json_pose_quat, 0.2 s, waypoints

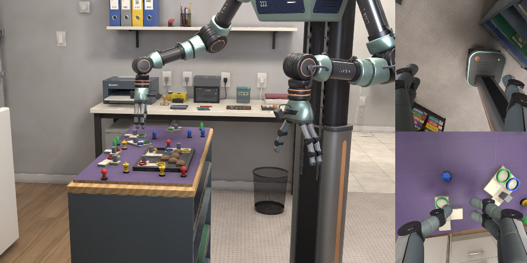R 377 -511 75, 6 7 -100, 63 77 10, 27, tips 0 -22 146, 12 21 147, -12 21 147. L 302 300 128, 0 0 -100, 0 -100 0, 126, tips 0 75 145, 12 -74 147, -12 -74 147. Base. Camera 1210 1248 464, -52 -83 -21, -85 53 1
{"right": {"position": [0.377, -0.511, 0.075], "rotation": [0.017, 0.333, 0.942, 0.045], "gripper": 0.027, "thumb": [0.000, -0.022, 0.146], "index": [0.012, 0.021, 0.147], "middle": [-0.012, 0.021, 0.147]}, "left": {"position": [0.302, 0.300, 0.128], "rotation": [0.001, -1.000, 0.000, 0.001], "gripper": 0.126, "thumb": [0.000, 0.075, 0.145], "index": [0.012, -0.074, 0.147], "middle": [-0.012, -0.074, 0.147]}, "base": [0.000, 0.000, 0.000]}

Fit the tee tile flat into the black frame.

{"right": {"position": [0.382, -0.554, 0.069], "rotation": [0.014, 0.347, 0.937, 0.043], "thumb": [0.000, -0.023, 0.146], "middle": [-0.012, 0.022, 0.147]}}
